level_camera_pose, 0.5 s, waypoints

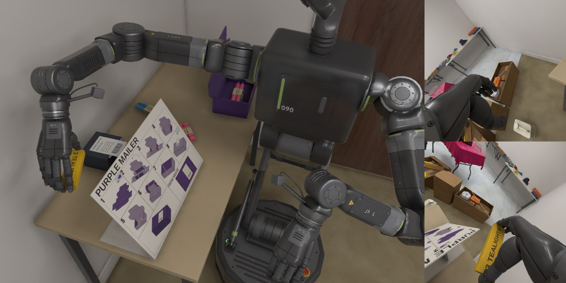R -345 668 556, -1 100 -1, 8 0 -100, 96, tips 15 -21 119, 22 110 122, 4 108 125, -13 103 121, -28 102 104. L 171 791 365, -4 100 -5, 58 6 81, 61, tips 15 -8 125, 21 -84 126, 4 -85 125, -13 -85 122, -28 -87 109. Base. Camera 1769, 1 71 70, 100 -1 0
R414667389499600499508500400096t500500500i500500500m500500500r500500500l500500500 L543698341496600495558506581061t500500500i500500500m500500500r500500500l500500500 B500500500

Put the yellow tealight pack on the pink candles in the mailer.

R440657373500600500537500407096t499510503i499487505m500494501r500501500l500501500 L547697339494600493565510575061
